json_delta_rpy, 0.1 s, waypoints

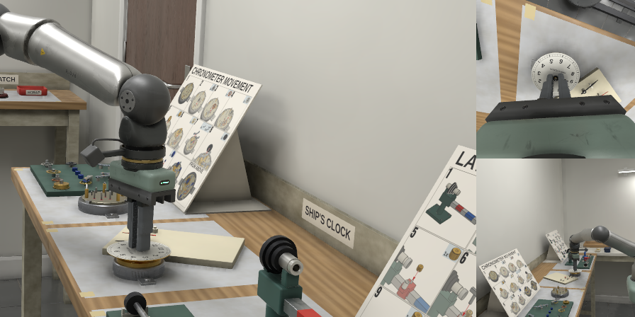R 511 -79 51, 0 0 -100, -36 93 0, 10. Camera 184 -1230 431, 38 90 -20, 92 -38 6

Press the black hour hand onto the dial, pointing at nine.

{"arm": {"position": {"x": 0.0, "y": 0.0, "z": 2.0}, "rotation": {"roll": -0.1, "pitch": 0.1, "yaw": 0.0}, "grip": 0.22}}
